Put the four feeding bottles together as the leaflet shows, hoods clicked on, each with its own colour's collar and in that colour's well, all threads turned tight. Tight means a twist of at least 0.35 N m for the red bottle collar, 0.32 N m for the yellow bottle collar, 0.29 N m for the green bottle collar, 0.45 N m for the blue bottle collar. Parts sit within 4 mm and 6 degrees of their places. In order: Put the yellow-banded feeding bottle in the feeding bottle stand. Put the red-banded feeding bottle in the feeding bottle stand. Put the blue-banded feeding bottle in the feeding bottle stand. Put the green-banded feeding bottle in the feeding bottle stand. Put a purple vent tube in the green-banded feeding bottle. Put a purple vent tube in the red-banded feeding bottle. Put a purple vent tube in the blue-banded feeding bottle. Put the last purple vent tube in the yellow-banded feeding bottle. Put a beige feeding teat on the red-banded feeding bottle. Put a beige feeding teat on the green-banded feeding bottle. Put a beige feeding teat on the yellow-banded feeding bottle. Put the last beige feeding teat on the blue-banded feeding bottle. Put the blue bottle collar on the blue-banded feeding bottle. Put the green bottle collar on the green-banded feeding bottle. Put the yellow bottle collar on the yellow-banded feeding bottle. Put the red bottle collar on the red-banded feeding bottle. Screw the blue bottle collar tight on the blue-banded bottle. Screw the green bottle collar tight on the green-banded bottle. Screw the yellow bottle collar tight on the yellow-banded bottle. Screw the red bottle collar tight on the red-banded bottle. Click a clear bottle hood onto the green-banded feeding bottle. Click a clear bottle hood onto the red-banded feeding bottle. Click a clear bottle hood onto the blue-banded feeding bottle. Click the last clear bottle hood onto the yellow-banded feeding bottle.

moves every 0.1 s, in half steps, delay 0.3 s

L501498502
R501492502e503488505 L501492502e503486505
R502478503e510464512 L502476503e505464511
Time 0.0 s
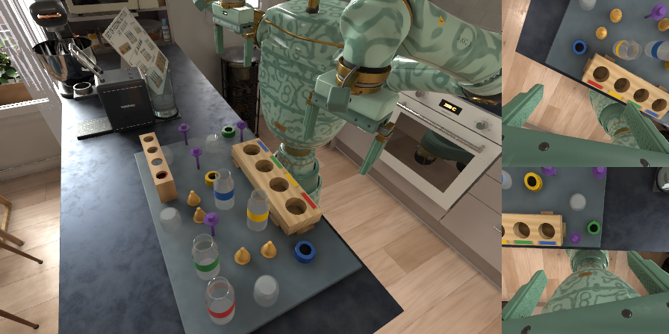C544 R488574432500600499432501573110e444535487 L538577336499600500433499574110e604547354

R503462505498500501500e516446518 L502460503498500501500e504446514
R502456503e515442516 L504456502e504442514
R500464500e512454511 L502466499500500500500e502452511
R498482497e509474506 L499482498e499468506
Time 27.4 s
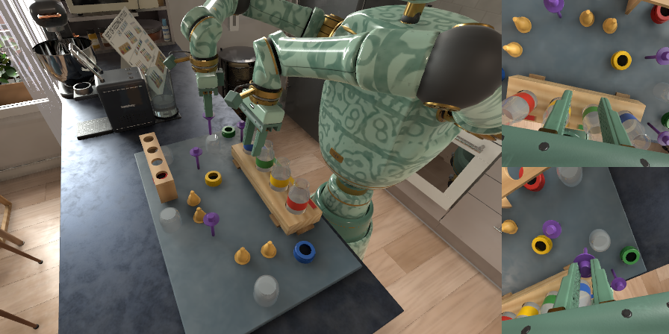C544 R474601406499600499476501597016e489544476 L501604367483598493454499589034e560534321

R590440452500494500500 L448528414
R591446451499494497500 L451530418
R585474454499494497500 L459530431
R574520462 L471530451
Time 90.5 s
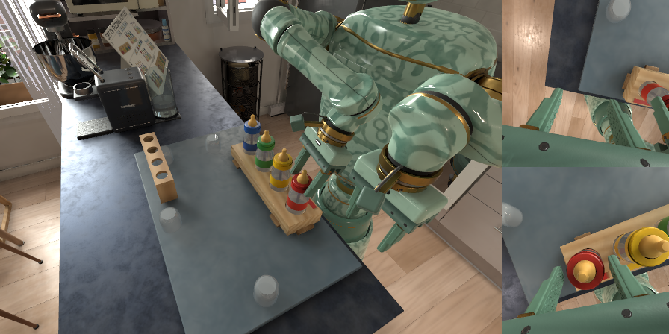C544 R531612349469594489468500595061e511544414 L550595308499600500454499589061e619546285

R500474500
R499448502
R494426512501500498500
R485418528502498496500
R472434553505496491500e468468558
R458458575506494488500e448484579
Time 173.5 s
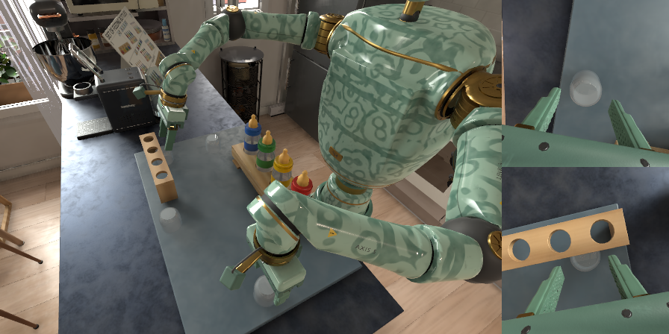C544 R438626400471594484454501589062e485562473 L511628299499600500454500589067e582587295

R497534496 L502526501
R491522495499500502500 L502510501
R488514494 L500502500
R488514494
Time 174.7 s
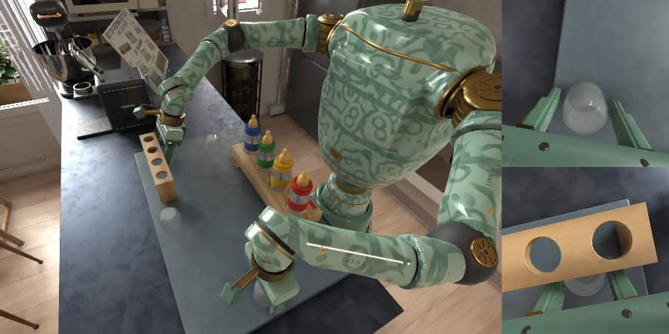C544 R434640398470594484454501589049e485570468 L510641299499600501454499589053e583594298

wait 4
R499498502
hold
hold
hold
R514488507 L504476509499502502500
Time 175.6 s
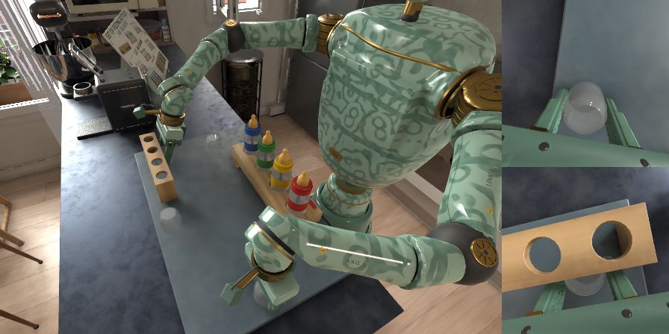C544 R434640399470594484454501589049e485570468 L510641299499600501454499589049e583594298

R527478514 L509450522499504502500
R532472516 L519430541497506505500
R532472516 L526426558498508508500
R533460506501500498500 L530424567498512508500e516470481
R539448495502500496500 L530424572499512506500
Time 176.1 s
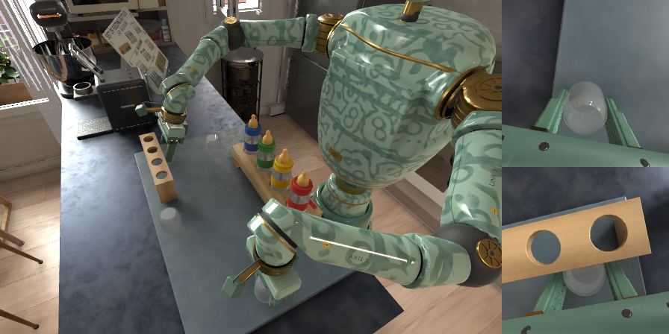C544 R436637400470594484454501589049e485569471 L511636301498600500455499589049e584592296

R557438486503500495500 L530426572498512508500
R580434480504500493500 L530426572498512508500
R592434478505500491500 L532426573498512508500
R598436476505500489500 L531426575498514508500
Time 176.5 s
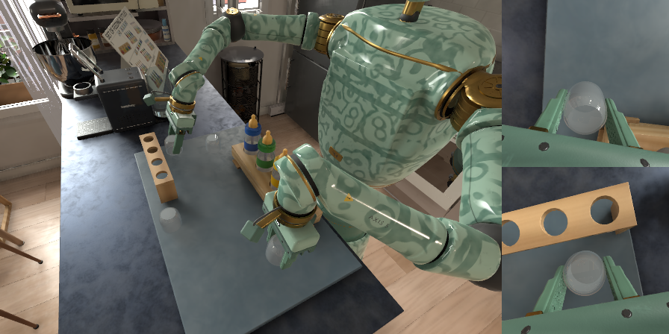C544 R443629401471594484454501589049e485563475 L516621314491600498462499592049e587586292

R598440476505500489500 L531426575498514508500
R596440475505500491500 L531428575498512508500e483448502
R598440476505500491500 L534434578497512510500e478448509
R599440474505500489500 L534450578497514510500e472456515
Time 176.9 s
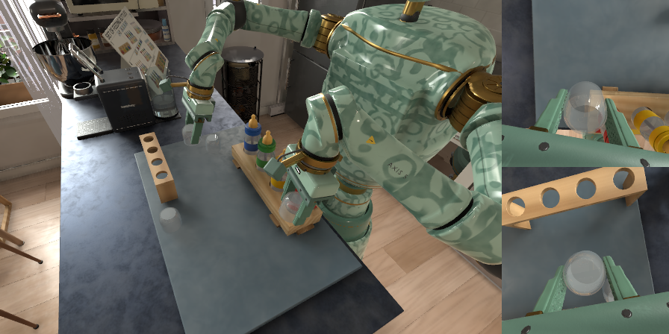C544 R461616397476596487454501589049e486554474 L523606329485599497470499595049e587575290

R600440475504500488500 L528498564498512508500
R601440474504500488500 L518546543500508504500
R601444474505500489500 L510564521
R600456473505500491500 L504554506
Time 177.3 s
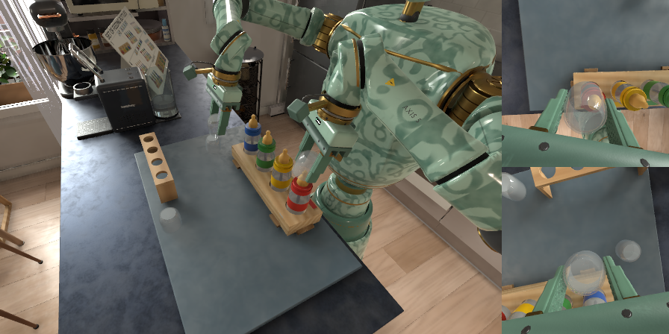C544 R481604392481598490454501589049e488546469 L530593344477597496479500598049e583565292

R588496478505500491500 L502530501
R569538484504500493500
R540558492
R515552497e489540486
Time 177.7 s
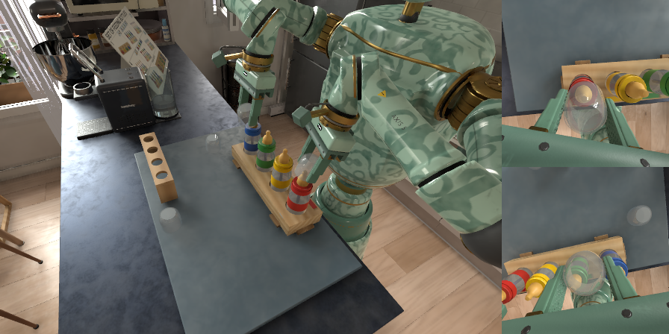C544 R501593387488599493454501589049e491539461 L532603349475597496482499598049e581572292

R504532500e492526498
R502512501e496514500 L502500501
Re499502502
hold
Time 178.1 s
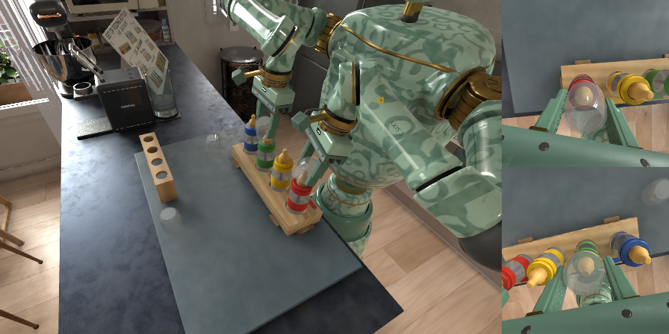C544 R511602385491599494454501589049e490544454 L532605350475597496482499598049e582573292

hold
hold
hold
R502506501 L503506499498500499500
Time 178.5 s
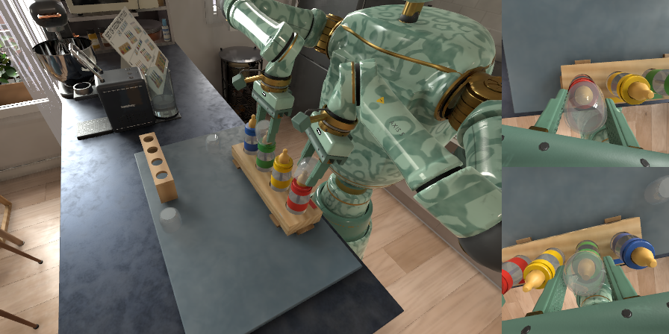C544 R511604385491599494454501589049e489545454 L532605350475597496482499598049e582573292

R504514502 L505514498
R502514501 L505514498
R502508501 L503508499499500502500
R505504503 L496502500e498512504
R511502505 L489500499501500498500
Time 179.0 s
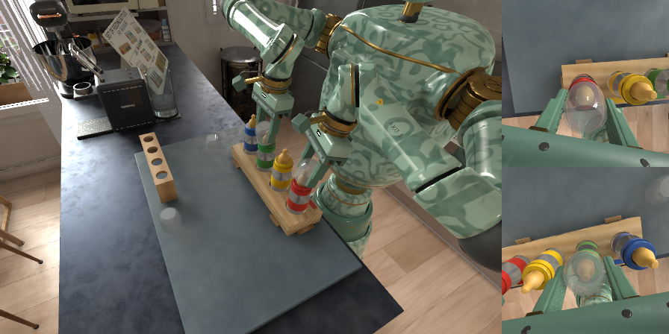C544 R511605385491599494454501589049e489546454 L533606349476597496482500598049e582574292

R511500505495500511500 L491502500502500488500
R507502504488500523500 L496504500504500475500
R504504502485500528500 L498504499505500469500
R502504501486498527500 L500506500507500470500
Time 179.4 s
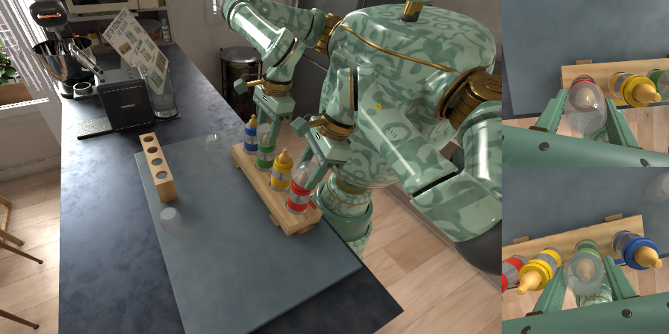C544 R512606385491599494454501589049e489547454 L532607349476597496482500598049e582576293

R502506501491498518500 L502506501503500481500
R500506500496500507500 L504506502501500494500
hold
hold
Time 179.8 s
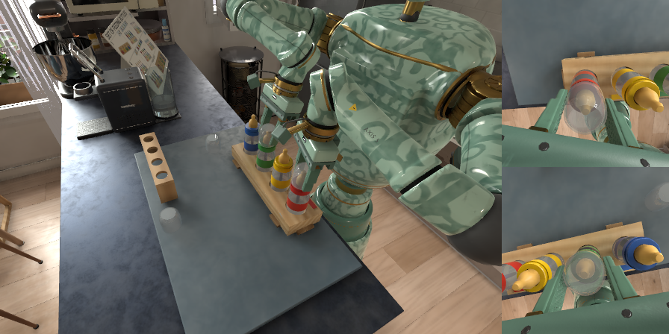C544 R513607386473595485454501589049e490544454 L531609349496600499482500598049e577572295

hold
R499504502501500498490 L500504500500500500490
hold
hold
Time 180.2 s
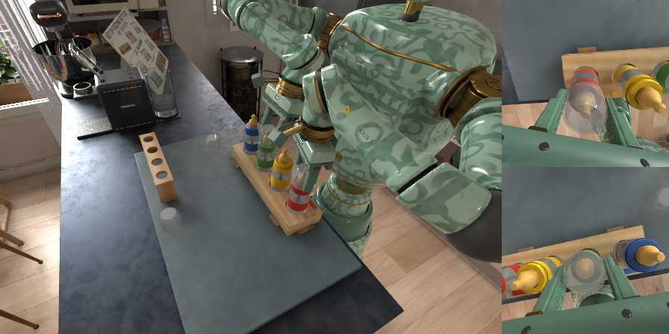C544 R512608385470594483454501589049e490544453 L532609349499600500482500598049e577572295

hold
R500508500 L500508500
R500516500 L500518500
R499522502 L501524498
R497526501 L501530498
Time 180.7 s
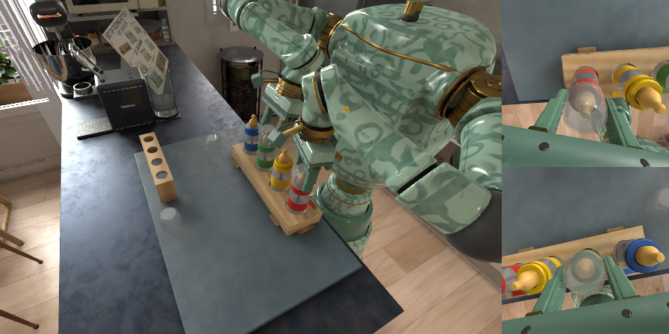C544 R512608385470594483454501589049e490544454 L532609349499600500483500598049e577572295

R496524500 L498528499
L502524501
R497518501 L500518500
R497508501 L500508500e497510501
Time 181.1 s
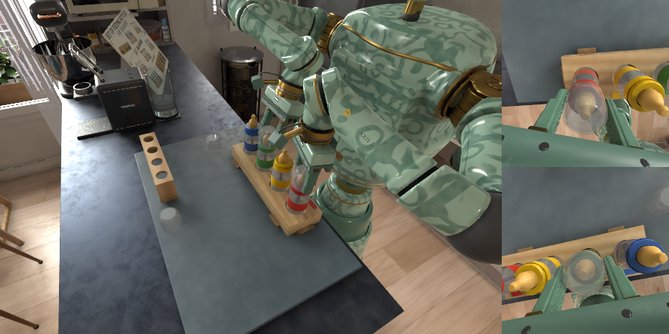C544 R512609385470594483454501589049e490544453 L532610349497600500482500598050e577573295

R499498502 L500498500
R501488503 L500488500
R502482501 L502484501
L504486502
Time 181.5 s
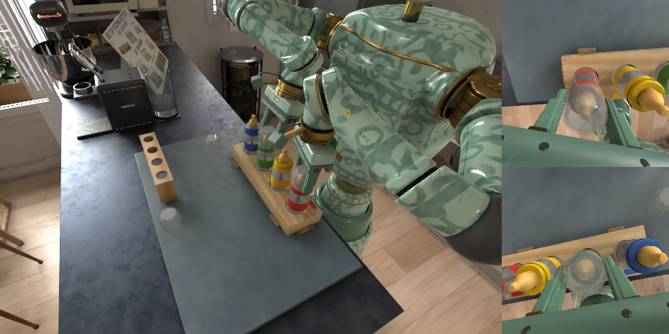C544 R512609385470594483454501589049e490544453 L532610349498600500482500598049e577573295

R502496501
hold
hold
hold
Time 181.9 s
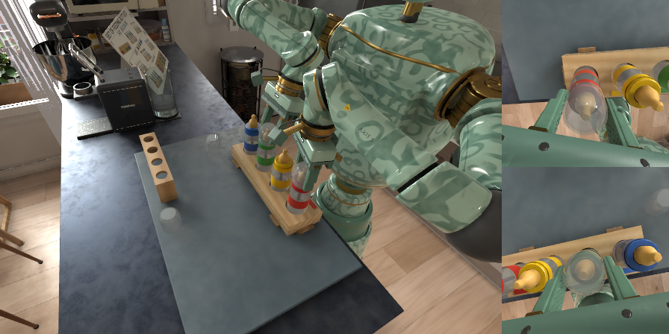C544 R512606385470594484454501589049e490543454 L532608349498600500483500598049e577572295

R503508499 L497508501
R502514496 L495516502
R499512497 L496514503
R500504500500500500513 L499506502500500500513
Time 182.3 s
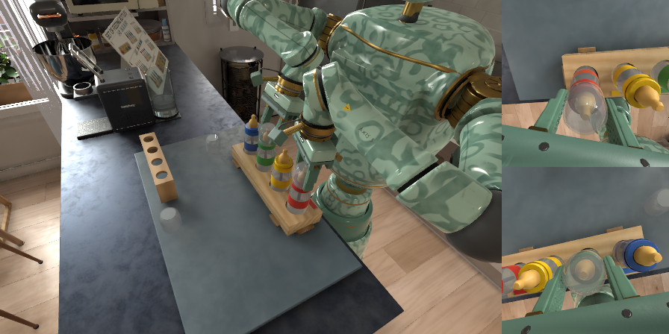C544 R512607385471594484454501589049e490543454 L532608349499600500482500598049e577571295

L502502501
hold
hold
R500496500 L500496500
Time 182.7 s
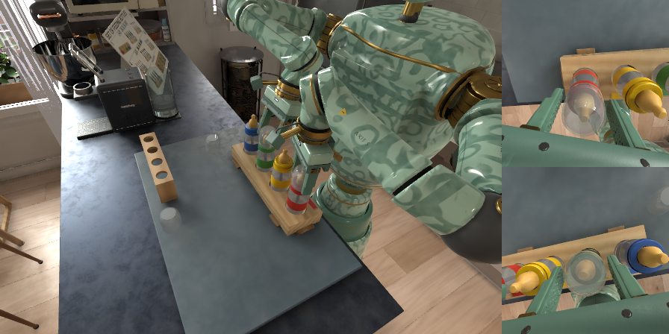C544 R512609385471594484454501589062e490544453 L531611349499600500483500598062e576573295

R500474500 L500478500499498502500
R500448500 L500456500499496502500
R502422501 L498432499500490500500e497444501
R496412503 L496418498501482498500e499434502
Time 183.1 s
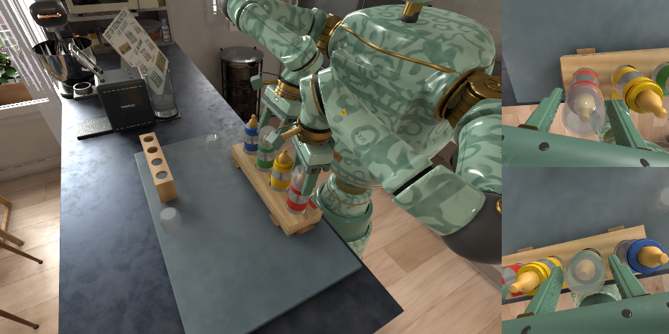C544 R512608385471594484454501589062e490544453 L531610349499600500482500598062e576573295

R474432520503500495500 L496422498501474498500e500434504
R449468537505500489504 L496436500500470500500
R435512548507500486500 L492450498500470500500
R430544552507500486500 L494460499500474500500
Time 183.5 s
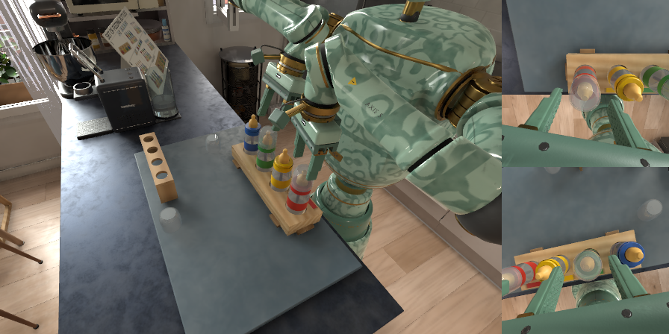C544 R512592385471594484454501589062e492536456 L530596349499600500473500596062e576562296

R433560551507500486500e480554560 L498478499500484500500
R436564550507500486500 L501492498
R436564550509500487500
R436564550508500488500 L500500500
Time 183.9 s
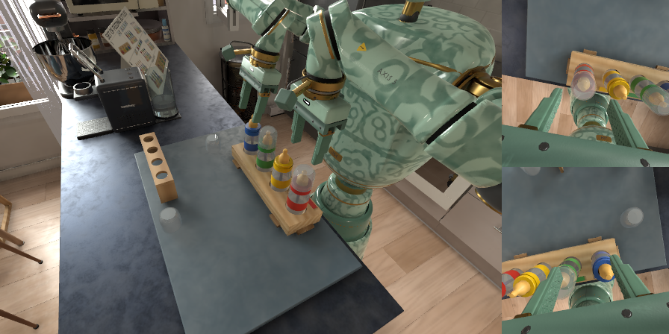C544 R498596395481597488453501589066e490539469 L529586349499600500455500589062e577551297

R437564548506500488500
R439564549506502488500
R440564546506500488500
R449564539507500490500
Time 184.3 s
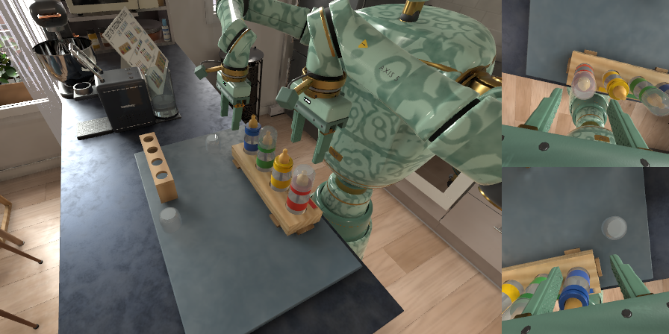C544 R485610405490599494453501588066e488549479 L529586348499600500454500589062e577550297

R466558527505500494500
R480544517
R491524509500500500500
hold
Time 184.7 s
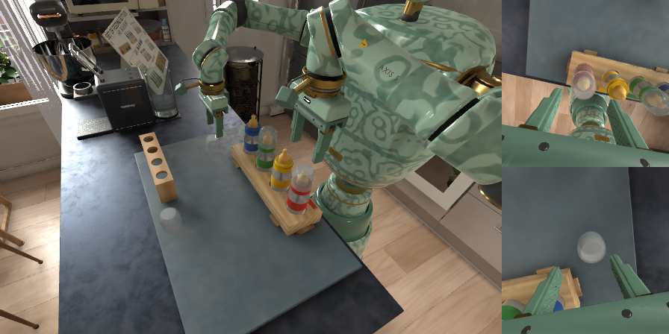C544 R473623414500600498454501589066e487556484 L529586348499600500454500589062e577550297

hold
hold
hold
R501528498
R502558496
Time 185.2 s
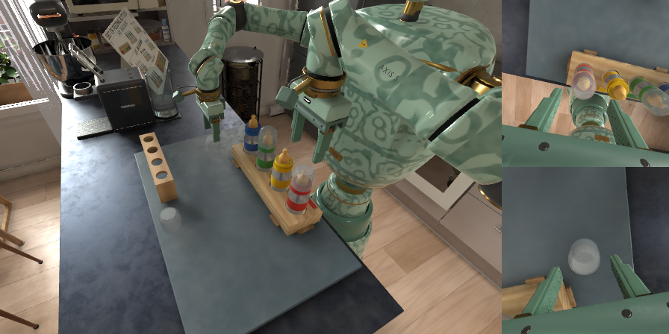C544 R471628416500600499454501589066e487559485 L529586348499600500454500589062e577550297

R504564497
R501546498
R502526501
R502510501
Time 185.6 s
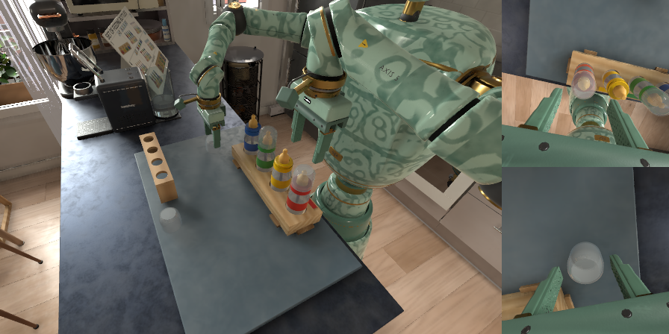C544 R471635415500600499454501589066e487562484 L529586348499600500454500589062e577550297

hold
hold
R502500501500500500480
hold
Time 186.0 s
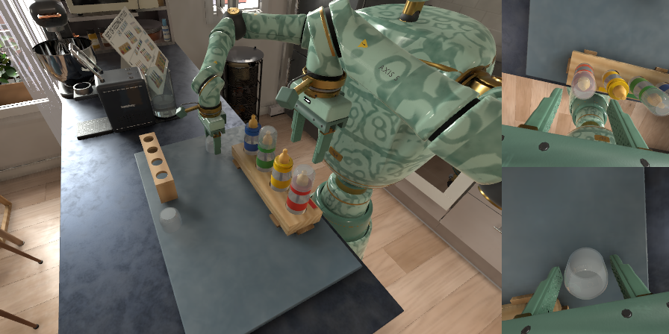C544 R471640415500600499454501589066e486566483 L529586348499600500454500589062e577550297

hold
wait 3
R505470498 L479502498500506504500
R513440496499500502500 L454508494499514511500
R528414490497500505500 L428524492498520517500
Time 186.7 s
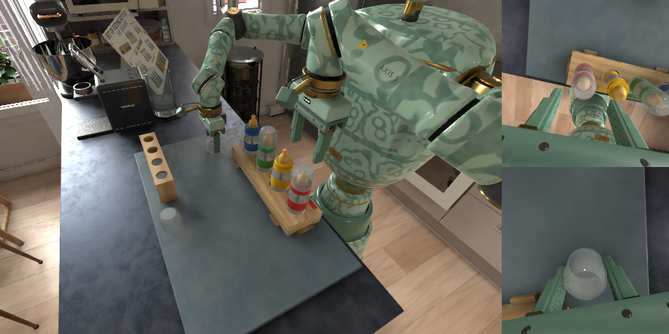C544 R471640415500600499454501589049e486566483 L529586348499600500454500589062e577550297

R543404486496500507500 L413538489498524521504e462576517
R552398482495500509500 L406548490497526523500e463594519
R557400480495502511500 L404552489496526525500e467600526
R560402479495502511500 L404552489496526525500e469598534
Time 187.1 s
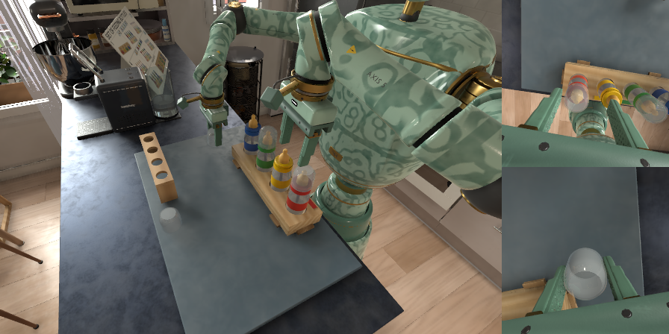C544 R474630414498600498454501589049e487560484 L520588347493600500461497592062e573555298

R563400478495500511500 L404552491496526525500e472598542
R563402478495500509500 L405552492496526525500e475594548
R561404477495500509500 L405550492496526525500
R566420478495500511500 L405550492498526526500
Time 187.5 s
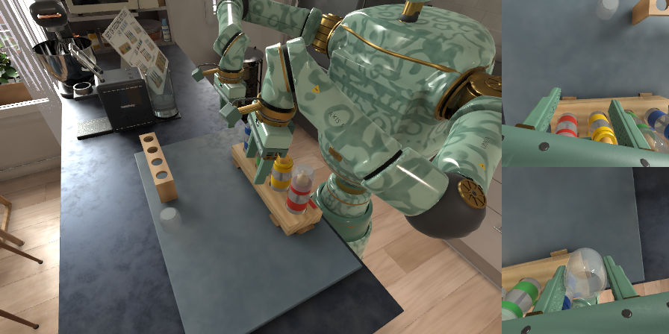C544 R485610410490599494454501589049e489550485 L501598345477597501480494598066e565574304

R568448477494500512500 L405550492498526526500
R548514484 L405550492496526525500
R522572493 L407550493496526525500
R504586500498500499500 L409550494496526525500
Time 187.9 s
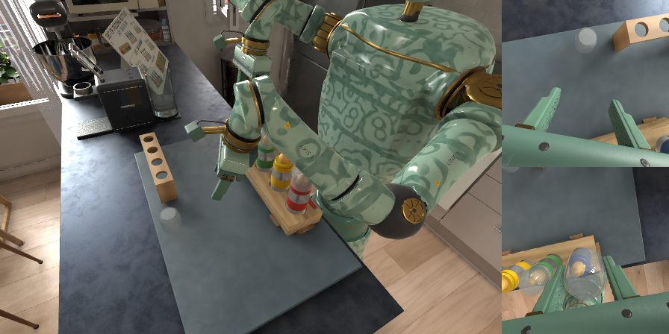C544 R498591406482598490454501589049e491539481 L481608343462592506499494600066e560591314

R502566501 L418550494497522523500
R504534502 L440542494497516519500
L463532494498510512500
L481518497498506508500
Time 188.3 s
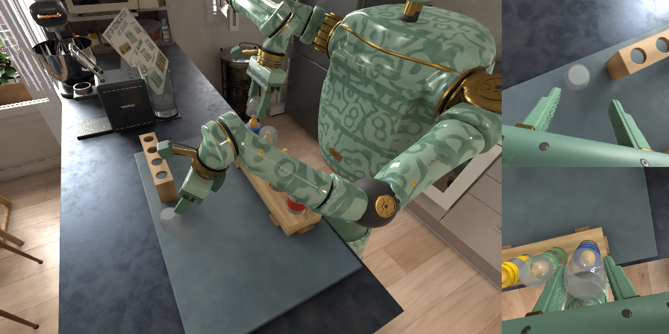C544 R504600404479597488454501589049e489542477 L461619342450586513519496598066e556596324

hold
L500500500
hold
R502500501 L500504500
